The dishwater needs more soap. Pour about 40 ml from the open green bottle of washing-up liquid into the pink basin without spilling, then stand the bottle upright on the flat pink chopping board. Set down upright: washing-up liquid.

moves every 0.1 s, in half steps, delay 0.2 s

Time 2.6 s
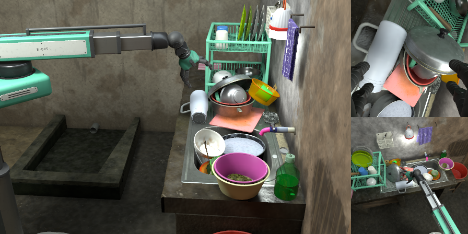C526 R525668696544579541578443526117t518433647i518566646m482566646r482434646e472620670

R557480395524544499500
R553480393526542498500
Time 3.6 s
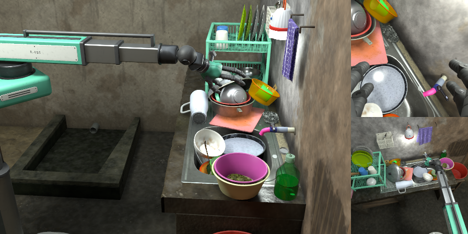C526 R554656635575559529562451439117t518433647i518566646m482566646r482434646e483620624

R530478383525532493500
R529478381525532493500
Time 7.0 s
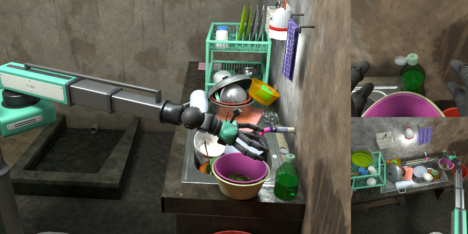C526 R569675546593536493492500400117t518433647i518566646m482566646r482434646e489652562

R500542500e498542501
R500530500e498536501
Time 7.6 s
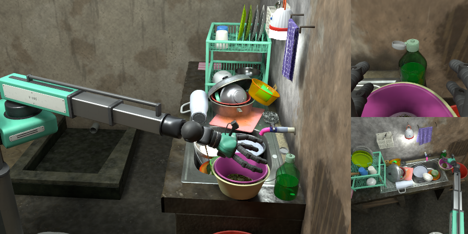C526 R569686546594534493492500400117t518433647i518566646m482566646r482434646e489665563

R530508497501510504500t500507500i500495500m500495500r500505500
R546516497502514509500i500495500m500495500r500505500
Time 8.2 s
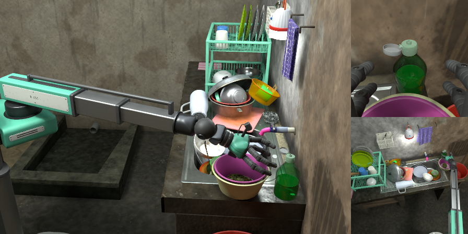C526 R580690545589541482480500402103t518440647i518560646m482560646r482440646e500665566

R544542491506504523500t500503500i500495500m500495500r500505500
R534542491507502525500t500503500i500494500m500495500r500505500
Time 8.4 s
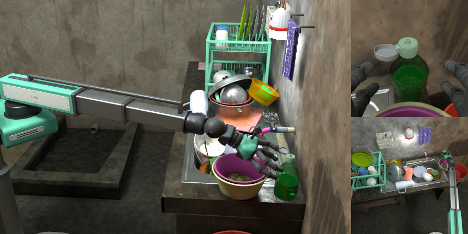C526 R586694544585548479476500403100t518441647i518557646m482557646r482443646e508665567

R525540493506500523500t500504500i500495500m500495500r500505500
R518532496505500519500t500504500i500494500m500494500r500506500
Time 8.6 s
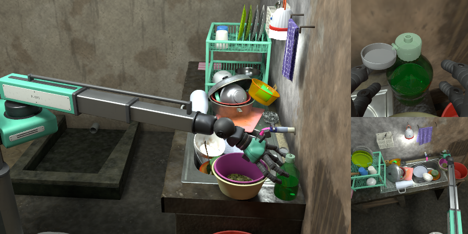C526 R590699543580556479475500403095t518443647i518554646m482554646r482446646e516665566

R510522497504500515500t500504500i500494500m500494500r500506500
R504512499t500504500i500494500m500494500r500505500
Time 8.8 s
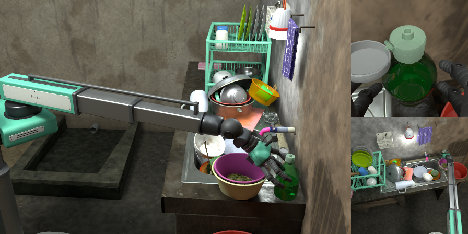C526 R593703543575563480475500403089t518445647i518550646m482551646r482449646e522665565

Rt500504500i500495500m500495500r500505500
Rt500504500i500495500m500495500r500505500
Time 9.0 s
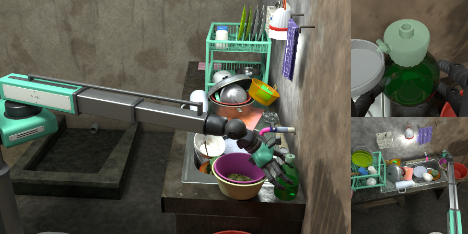C526 R593706542572566481475500403083t518448647i518547646m482547646r482453646e525665564

Rt500504500i500495500m500495500r500505500
Rt500505500i500500501m500499500r500501500
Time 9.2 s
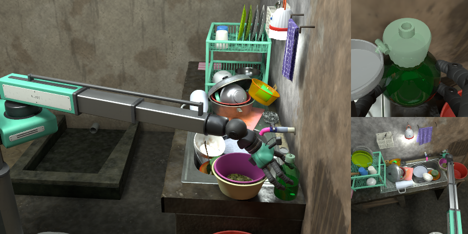C526 R593706542572567481475500403079t518450647i518545646m482544646r482455646e526665564

R500500500t500505500i500501500
Rt500504500i500501500
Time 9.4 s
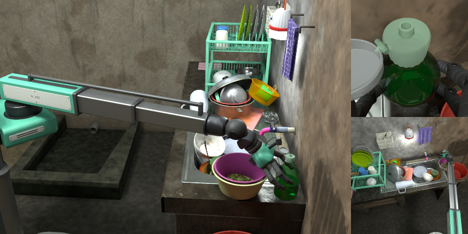C526 R593706542572567481475500403075t518453647i518544646m482543646r482456646e526665564

Rt500501500i500496500m500496500r500504500
Rt500506499i500488499m500488499r500512499
Rt500512499i500481498m500480498r500520498
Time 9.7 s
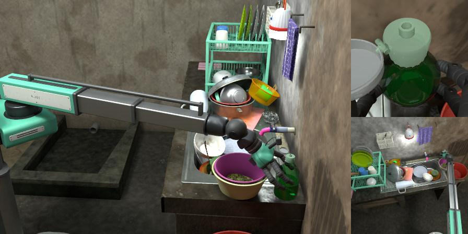C526 R593706542572567481475500403074t518455647i518545647m482544646r482456646e526665564

Rt500514498i500481497m500479497r500521497
Rt500512499
hold
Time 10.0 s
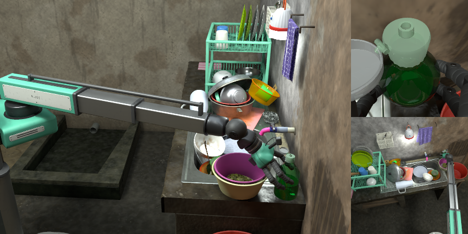C526 R593706542572567481475500403070t518456646i518542647m482542646r482457646e526665564

hold
R500496500
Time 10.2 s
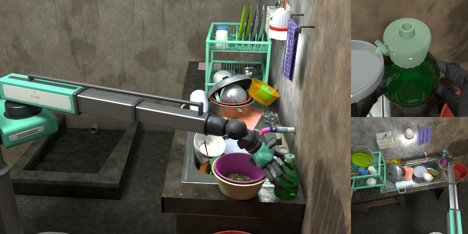C526 R593706542572567481475500403068t518457646i518542646m482541646r482458646e526665564

R500482500e500482500
R500464500e498466501
R498452501e498458501
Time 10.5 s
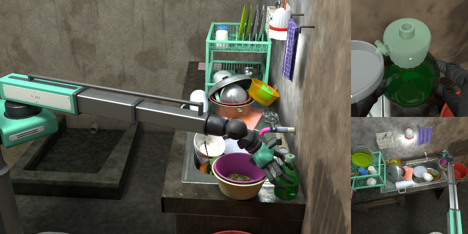C526 R593706542572567481475500403068t518457646i518542646m482541646r482458646e526665564

R498450501e496456501
R498458501e500460500
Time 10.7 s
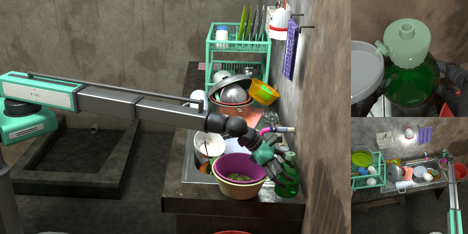C526 R594702542572567481475500403068t518457646i518542646m482541646r482458646e526661564

R499476498e502474499
hold
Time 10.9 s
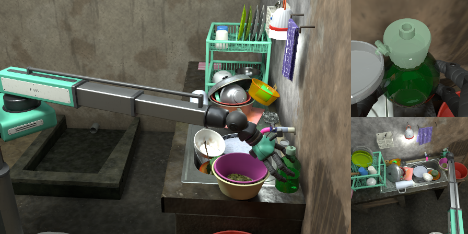C526 R593697542573566481475500403068t518457646i518542646m482541646r482458646e526656564

R500500500
hold
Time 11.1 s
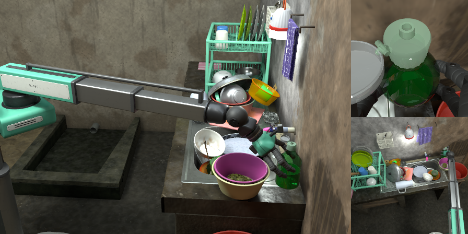C526 R593694542572567481475500403068t518457646i518542646m482541646r482458646e526653564

hold
hold
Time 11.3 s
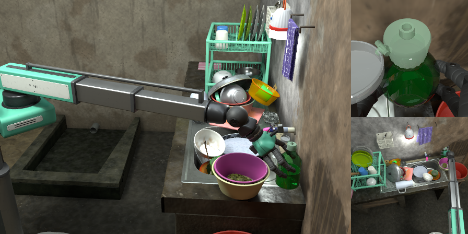C526 R593694542572567481475500403068t518457646i518542646m482541646r482458646e526653564

R494488502498498494500
R488474504495496486500
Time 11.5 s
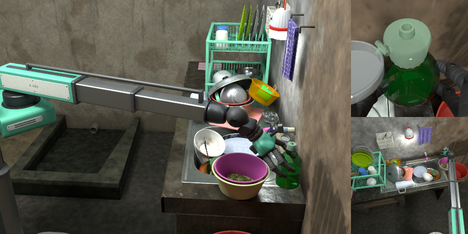C526 R594694542572566481475500403068t518457646i518542646m482541646r482458646e526653564

R482460506490492480500
R479452506485488474500
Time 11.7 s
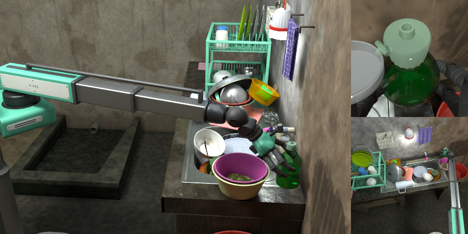C526 R593693542574565481476500403068t518457646i518542646m482541646r482458646e525653564

R477450500482486474500
R476452496479484476500
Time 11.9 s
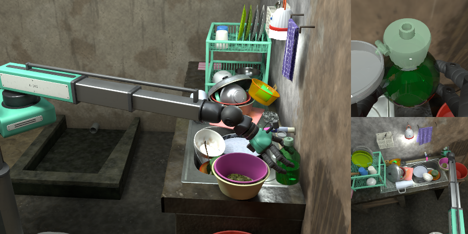C526 R592689543579559481478498402068t518457646i518542646m482541646r482458646e520652565

R477460490476482483500
R478470484473482488500
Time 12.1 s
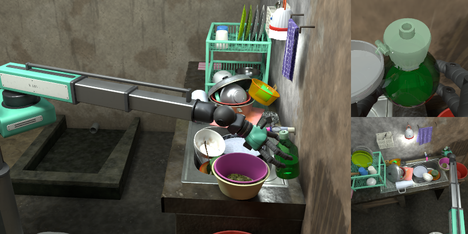C526 R589683543585549482483493402068t518457646i518542646m482541646r482458646e514652565

R477478480471482492500
R476482478471482495500
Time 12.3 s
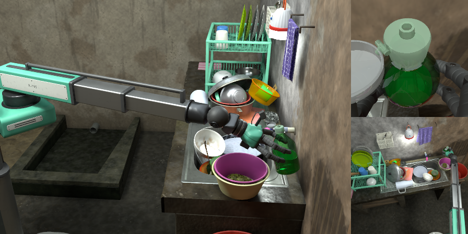C526 R587678542589542484489485402068t518457646i518542646m482541646r482458646e509652563

R477486477470482498500
R479488476470482498500
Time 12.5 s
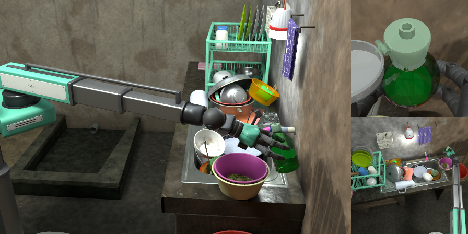C526 R584676540591538486495475403068t518457646i518542646m482541646r482458646e506652560

R479490473469484499500
R479492473469484499500
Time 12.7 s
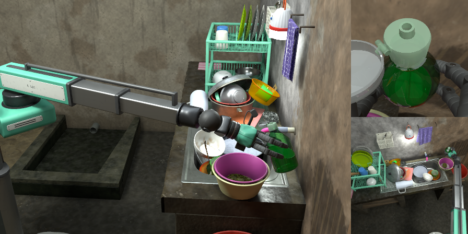C526 R582674538593535488502464407068t518457646i518542646m482541646r482458646e503652557

R481496472467484500500
R483498472466486501500
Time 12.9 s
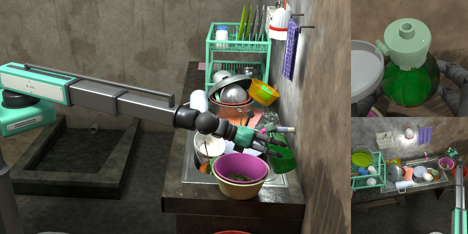C526 R580673535594534490507453412068t518457646i518542646m482541646r482458646e500652553

R491498485460484504500
R496498495450482504500
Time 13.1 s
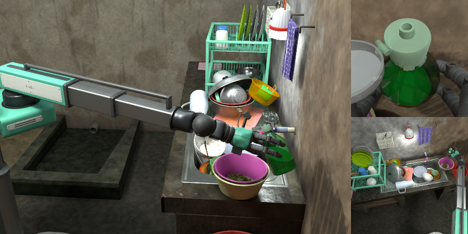C526 R578673531594533492513443419068t518457646i518542646m482541646r482458646e498652549

R499498498437478504500
R500500500428474505500
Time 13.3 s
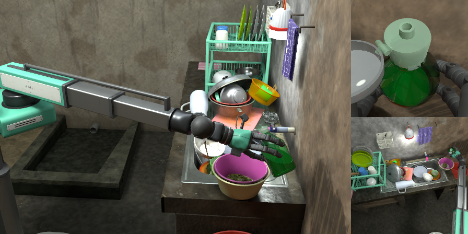C526 R576673529594533492518432429068t518457646i518541646m482541646r482458646e497652547

R500500500424474506500
R498500501422474505500
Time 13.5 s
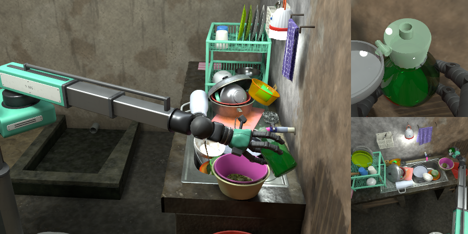C526 R576672529594532492524417449068t518457646i518541646m482541646r482458646e497652547

R498498501424474506500
R499498498424474506500
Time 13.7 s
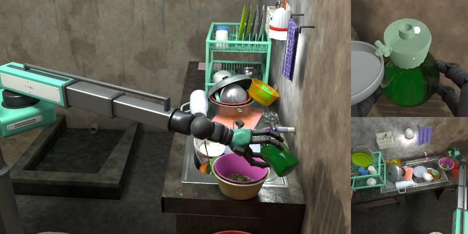C526 R577673529594533493530407478068t518457646i518541646m482541646r482458646e497652547

R500498500424474506500
R500500500424474506500
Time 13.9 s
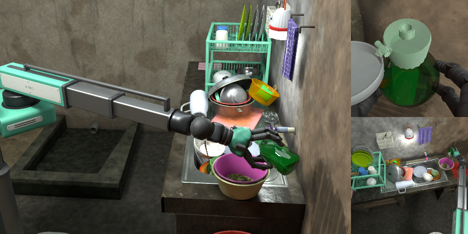C526 R576673529594532493533406509068t518457646i518541646m482541646r482458646e497653547

R498500501430476504500
R498500501438478505500
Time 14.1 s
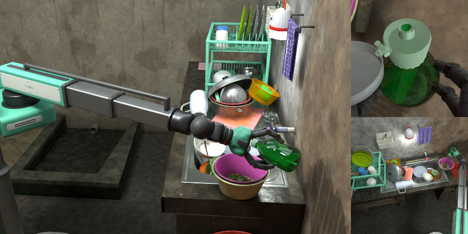C526 R576672529594533493533414539068t518457646i518541646m482541646r482458646e497652547

R500500500452484504500
R500498500466488501500
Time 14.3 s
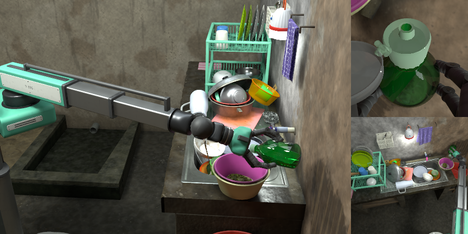C526 R576673529594532493529429564068t518457646i518541646m482541646r482458646e497653547

R497498500481494502500
R497500500
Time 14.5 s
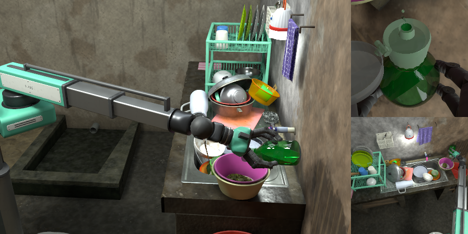C526 R577673529594533493526443578068t518457646i518541646m482541646r482458646e497652547

R500500500500500500500
hold
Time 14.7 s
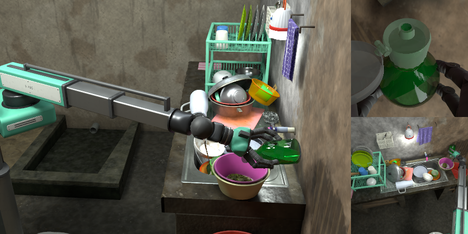C526 R576673529594533493524450583068t518457646i518541646m482541646r482458646e497652547

hold
hold
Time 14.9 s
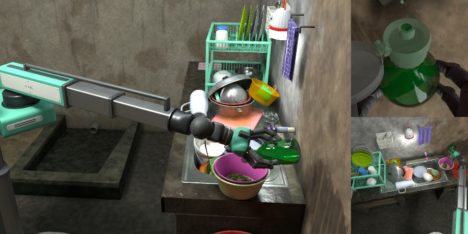C526 R576673529594533493524450583068t518457646i518541646m482541646r482458646e497652547

hold
hold
